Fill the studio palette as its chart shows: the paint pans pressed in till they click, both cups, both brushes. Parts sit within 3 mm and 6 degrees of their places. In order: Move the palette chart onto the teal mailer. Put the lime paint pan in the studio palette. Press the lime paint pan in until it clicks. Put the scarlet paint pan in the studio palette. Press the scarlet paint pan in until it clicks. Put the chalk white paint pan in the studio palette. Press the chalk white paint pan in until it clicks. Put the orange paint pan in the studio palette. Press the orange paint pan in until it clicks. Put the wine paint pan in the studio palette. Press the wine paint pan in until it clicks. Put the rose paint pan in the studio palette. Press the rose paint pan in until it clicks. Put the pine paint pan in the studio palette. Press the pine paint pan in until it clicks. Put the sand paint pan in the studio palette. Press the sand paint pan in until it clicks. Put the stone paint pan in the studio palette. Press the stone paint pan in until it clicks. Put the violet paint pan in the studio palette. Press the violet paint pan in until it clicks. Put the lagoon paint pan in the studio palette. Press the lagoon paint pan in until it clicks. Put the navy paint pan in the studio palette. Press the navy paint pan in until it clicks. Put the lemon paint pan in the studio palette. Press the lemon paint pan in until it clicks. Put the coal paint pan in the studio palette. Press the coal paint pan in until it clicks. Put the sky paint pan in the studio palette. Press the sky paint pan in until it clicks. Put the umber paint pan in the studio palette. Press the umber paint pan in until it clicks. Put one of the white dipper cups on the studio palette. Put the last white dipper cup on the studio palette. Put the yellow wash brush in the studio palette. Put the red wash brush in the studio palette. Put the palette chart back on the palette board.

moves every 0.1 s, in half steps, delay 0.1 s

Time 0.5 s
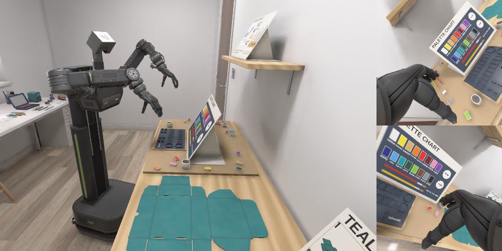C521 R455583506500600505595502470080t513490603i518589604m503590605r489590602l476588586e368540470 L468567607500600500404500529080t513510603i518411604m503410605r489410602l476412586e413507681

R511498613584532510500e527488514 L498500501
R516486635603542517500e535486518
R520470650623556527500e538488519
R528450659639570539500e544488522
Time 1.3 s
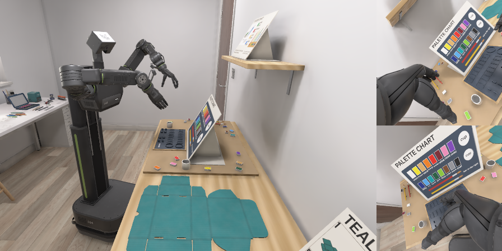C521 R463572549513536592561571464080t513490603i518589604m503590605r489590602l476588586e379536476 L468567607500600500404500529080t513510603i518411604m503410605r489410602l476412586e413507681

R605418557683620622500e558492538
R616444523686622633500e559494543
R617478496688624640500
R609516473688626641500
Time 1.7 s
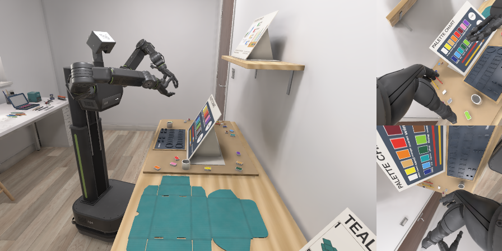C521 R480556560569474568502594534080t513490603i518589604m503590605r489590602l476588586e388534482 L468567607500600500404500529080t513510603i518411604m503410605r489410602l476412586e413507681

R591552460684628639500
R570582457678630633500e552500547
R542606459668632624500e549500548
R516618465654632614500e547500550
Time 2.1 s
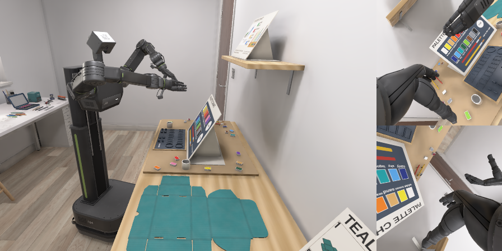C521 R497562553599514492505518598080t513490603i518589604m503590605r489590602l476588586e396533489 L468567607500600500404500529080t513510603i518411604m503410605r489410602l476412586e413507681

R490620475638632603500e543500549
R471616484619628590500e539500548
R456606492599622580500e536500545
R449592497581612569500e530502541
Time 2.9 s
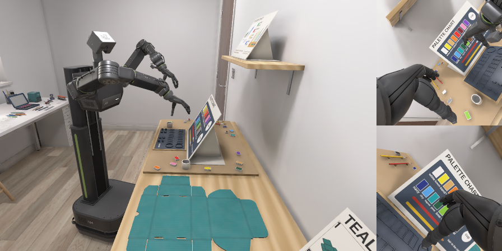C521 R489597548512599492599488502080t513490603i518589604m503590605r489590602l476588586e407533501 L468567607500600500404500529080t513510603i518411604m503410605r489410602l476412586e413507681

R479516503510526515500
R489506501504512507500
hold
hold
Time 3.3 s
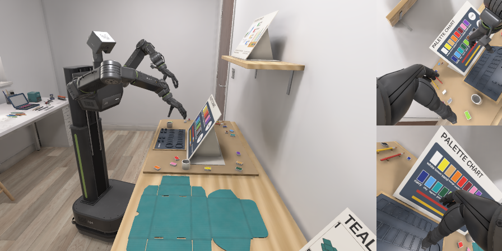C521 R484601549500600500598500482080t513490603i518589604m503590605r489590602l476588586e408534503 L468567607500600500404500529080t513510603i518411604m503410605r489410602l476412586e413507681

hold
hold
hold
R494498498
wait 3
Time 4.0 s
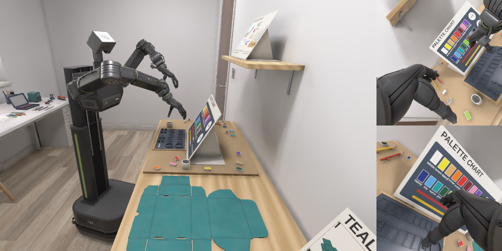C521 R484601549500600500598500481080t513490603i518589604m503590605r489590602l476588586e408533503 L468567607500600500404500529080t513510603i518411604m503410605r489410602l476412586e413507681

hold
R498494499 L498496499
R498484499e501488502 L498486499e502488499
R496470499e501474502 L498472499e502474499
R496456499e500458500 L496456499e502458499
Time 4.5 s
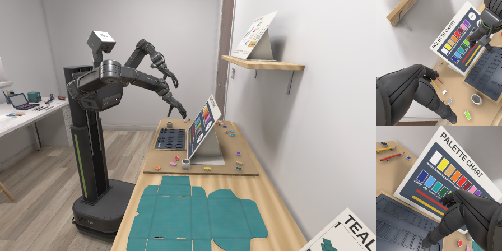C521 R484600549500600500598500481080t513490603i518589604m503590605r489590602l476588586e408533503 L468566607500600500404500529080t513510603i518411604m503411605r489410602l476412586e413507681

R496442499e500448500 L496442499e501448498
R498434499e500444500 L496434499e501444498
R498432499e500442500 L498432499e501442498
R498436499e500442500 L498436499e501442498
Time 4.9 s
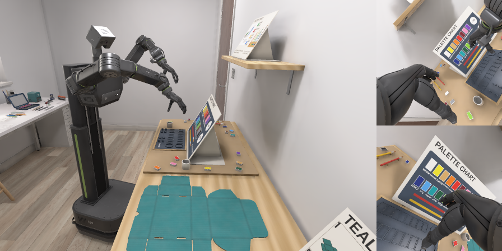C521 R484591549500600500598500481080t513490603i518589604m503590605r489590602l476588586e408525503 L468557607500600500404500529080t513510603i518411604m503410605r489410602l476412586e413500681

R498440499e500444500 L498438499e502442499
R498442499e502444501 L496440499e502442499
R496442499e502444501 L496440499e502442499
R496442499e502444501 L496442499e502442499
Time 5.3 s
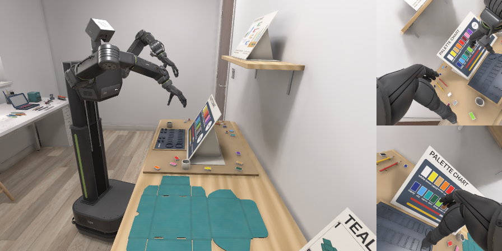C521 R484582549500600500598500481080t513490603i518589604m503590605r489590602l476588586e408516503 L468548607500600500404500529080t513510603i518411604m503410605r489410602l476412586e413491681

R496442499e502444501 L498442499e503442497
R498442499e502446501 L498444499e503442497
R498442499e502446501 L498444499e503444497
R498444499e502446501 L496444499e502444499
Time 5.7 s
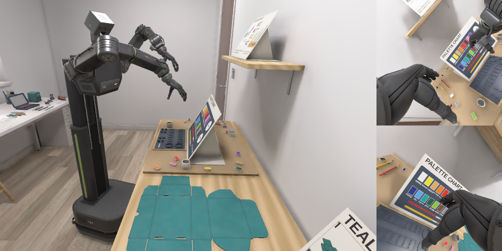C521 R484573549500600500598500481080t513490603i518589604m503590605r489590602l476588586e408507503 L468539607500600500404500529080t513510603i518411604m503410605r489410602l476412586e413481681

R496444499e502446501 L496444499e502444499
R496446499e502446501 L496444499e504444499
R496452499e504448501 L496452499e507444498
R496464499e504460501 L496464499e507456498
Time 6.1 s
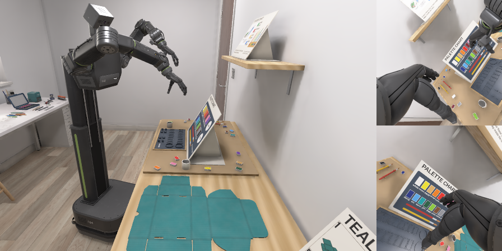C521 R484564549500600500598500481080t513490603i518589604m503590605r489590602l476588586e408498503 L468530607500600500404500529080t513510603i518411604m503410605r489410602l476412586e413473681

R498480499 Le505472497
hold
L498496499
hold
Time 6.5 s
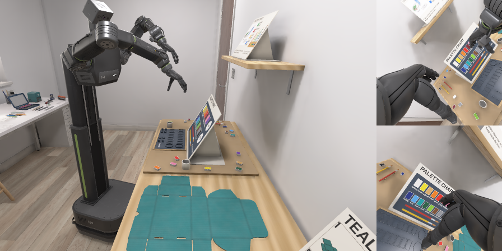C521 R484561549500600500598500481080t513490603i518589604m503590605r489590602l476588586e408493503 L468527607500600500404500529080t513510603i518411604m503410605r489410602l476412586e413467681

hold
hold
B501499501
B504494504
B510485508
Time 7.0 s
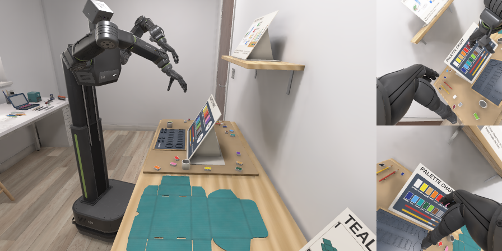C521 R484561549500600500598500481080t513490603i518589604m503590605r489590602l476588586e408493503 L468527607500600500404500529080t513510603i518411604m503410605r489410602l476412586e413467681

B516476514
B523467519
B528459524
B533453528
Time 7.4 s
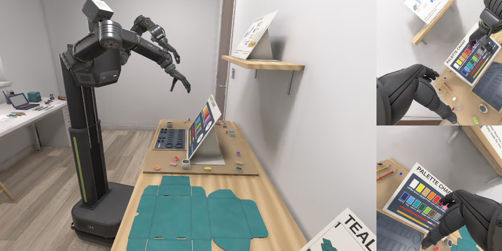C521 R490561543500600500599500486080t513490603i518589604m503590605r489590602l476588586e415493495 L472527600500600500403500524080t513510603i518411604m503410605r489410602l476412586e414467672

B536449531
B538446532
B539444533
B540444533
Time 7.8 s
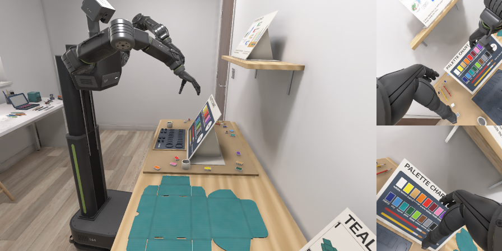C521 R503561531500600500600500495080t513490603i518589604m503590605r489590602l476588586e432493478 L480527586500600500401500515080t513510603i518411604m503410605r489410602l476412586e415467654

R497498497 B539445533
B536448531
B532453528
B528460524
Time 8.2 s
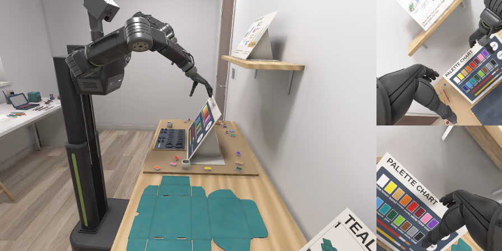C521 R518561519500600500600500504080t513490603i518589604m503590605r489590602l476588586e452493460 L490527572500600500400500506080t513510603i518411604m503410605r489410602l476412586e418467634

B523467519
B517476514
B510485509
hold
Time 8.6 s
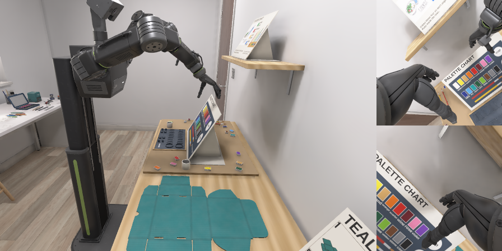C521 R527561513500600500600500509080t513490603i518589604m503590605r489590602l476588586e465493449 L496527565500600500400500501080t513510603i518411604m503410605r489410602l476412586e421467622

hold
hold
hold
hold
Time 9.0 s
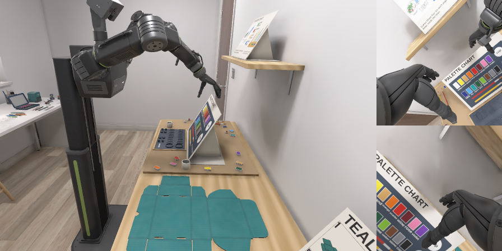C521 R526560514500600500600500510080t513490603i518589604m503590605r489590602l476588586e467493448 L495527566500600500400500501080t513510603i518411604m503411605r489410602l476412586e421467621

hold
hold
hold
hold
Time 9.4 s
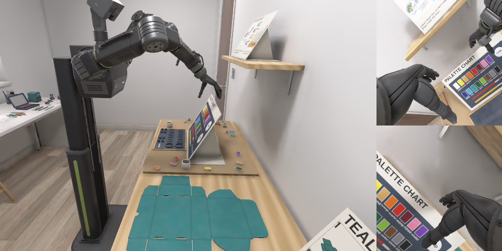C521 R527561514500600500600500510080t513490603i518589604m503590605r489590602l476588586e467493449 L496527565500600500400500501080t513510603i518411604m503410605r489410602l476412586e422467621

hold
hold
hold
R502500501m500499500
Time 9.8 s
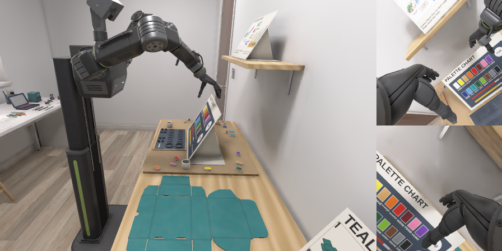C521 R527561514500600500600500510080t513490603i518589604m503590605r489590602l476588586e467493449 L495527565500600500400500501080t513510603i518411604m503410605r489410602l476412586e422467621

R521506514500496506500t500506501i500494501m500494500r500494500l500496502
R546514531503490513500t500511501i500489501m500488500r500488500l500491504
R568524547501486519500t500512501i500488501m500488500r500488500
R582528555503486521500t500512500i500489500m500488500r500488500l500495503
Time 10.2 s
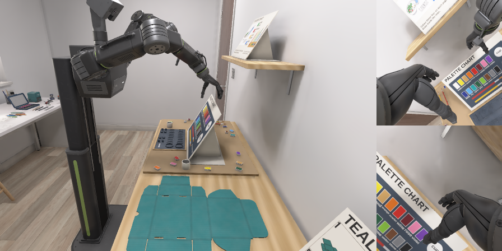C521 R531562516496600500599504512070t513498605i518580606m503581605r490581602l476582589e468495451 L495527565500600500400500501080t513510603i518411604m503411605r489410602l476412586e422467621

R579526552501488519500t500503500i500500499m500499500r500494500l501495502
R567524545502490515500t500506500i500497500m500498500r500494500l501493502
R542514530502492509500t500502500m500498500r500498500
R519508515t500505500i500494500m500495500r500496500l500495501
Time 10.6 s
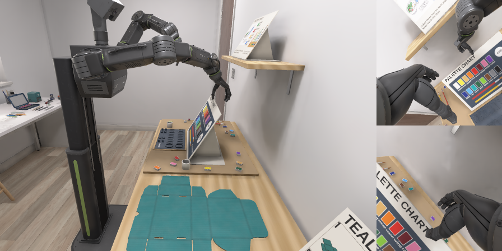C521 R543566525484599500597515519057t513506605i518575605m503575605r490572602l477574591e474506465 L496527565500600500400500501080t513510603i518411604m503410605r489410602l476412586e422467621

Rm500495500
Rt500501500i500499500m500499500r500498500
Rt500509499i500496500m500497499
Rt500501500i500498500m500498500
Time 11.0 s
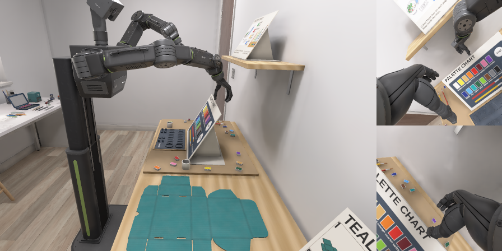C521 R545567526484599500597516520049t513509605i518570605m503571605r490569602l477571592e474510469 L495527565500600500400500501080t513510603i518411604m503410605r489410602l476412586e421467621

R497502497t500504500i500497500r500495500l500495500
R486516498t500502500i500496500m500496500l500497500
R476532498t500504500i500495500m500495500r500495500l500497500
R468546498t500504500i500495500m500495500r500495500l500497500e502506486
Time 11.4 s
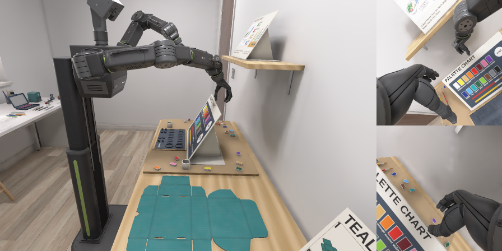C521 R544568526484599500597516520040t513514604i518566605m503567605r490565602l477567592e474510469 L496527565500600500400500501080t513510603i518411604m503410605r489410602l476412586e421467621

R466552497t500504500i500495500m500495500r500495500e502508486
R464554496t500504500i500495500m500495500r500495500l500497500e502510486
R466552497t500504500i500495500m500495500r500495500l500497500e501510488
R474538497t500504500i500495500m500495500r500495500
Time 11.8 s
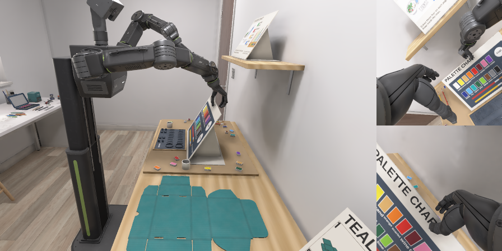C521 R539576526484599500597516520029t513518604i518559605m504560605r490559602l477564592e474511466 L495527565500600500400500501080t513510603i518411604m503411605r489410602l476412586e421467621

Rt500499500i500495500m500495500r500495500l500497500
Ri500495500m500495500r500495500l500497500
Ri500495500m500495500r500495500l500496500
Ri500495500m500495500r500495500l500495500
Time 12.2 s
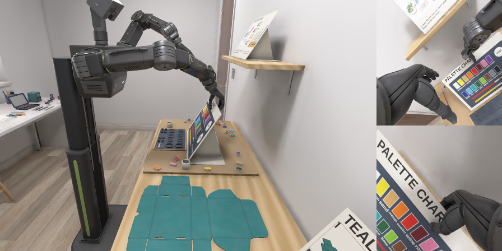C521 R537580526484599500597516520023t513518605i517553605m504554605r490553602l477560592e474511465 L495527565500600500400500501080t513510603i518411604m503410605r489410602l476412586e422467621

Ri500495500m500495500r500495500l500495500
Ri500495500m500495500r500495500l500494500
Ri500494500m500495500r500494500l500494500
Ri500494500m500495500r500495500l500494500
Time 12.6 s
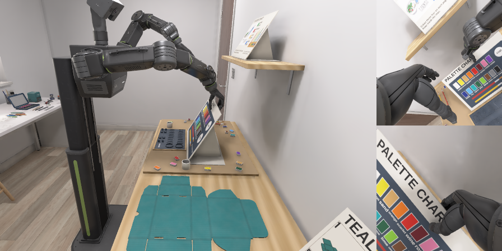C521 R537580526484599500597516520017t513518604i518547606m504548605r490547602l477553592e474511465 L495527565500600500400500501080t513510603i518411604m503410605r489410602l476412586e422467621

Rm500495500l500494499
Rt500505500i500497499m500499500l500493499
Rt500512498i500495498m500498499
Rt500504500i500499500m500498500
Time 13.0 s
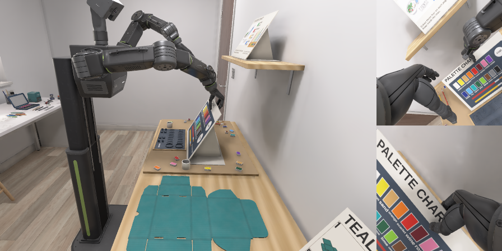C521 R537580526484599500597516520011t513519605i517542605m504544605r490543602l476545591e474511465 L495527565500600500400500501080t513510603i518411604m503410605r489410602l476412586e422467621

Rt500508498i500498499m500498499r500496500l501495500
Rt501512497i499495498m500497499
Rt502517495i499492497m500497498
Rl500499500
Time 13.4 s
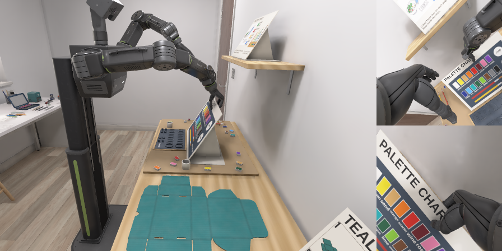C521 R537580526484599500597516520003t513524604i517539604m504541604r490539603l477540592e474511465 L495527565500600500400500501080t513510603i518411604m503410605r489410602l476412586e422467621

Rt501516496i499492497m500497499
Rt501513496m500498500
Rt501515496i500491496
R494498498
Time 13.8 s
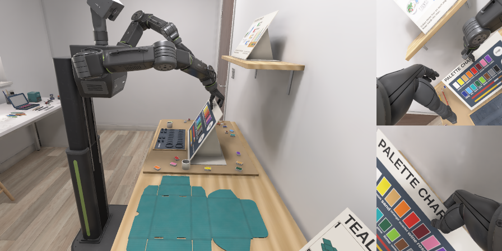C521 R537580526483599500597517520001t513525604i515539604m504538603r490539602l477540592e475511465 L496527565500600500400500501080t513510603i518411604m503410605r489410602l476412586e422467621

R482490497502500501500
R465482499501500502500t501515495i498493497
R444474500500500506500
R430468500500500508500
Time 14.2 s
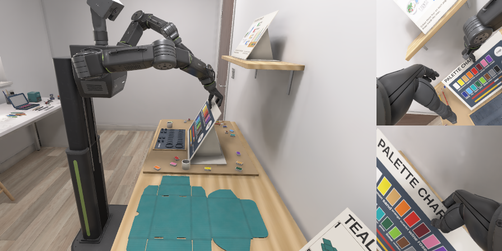C521 R534579526482598500596518520000t513526604i519539605m503538603r490539602l477540592e474510464 L496527565500600500400500501080t513510603i518411604m503410605r489410602l476412586e422467621

R419464499501500511500t501513496i498491496m500499499
R418460499501500511500t501515496i498489495m500496499e487458472
R438448500e487458480
R463434498e487460488
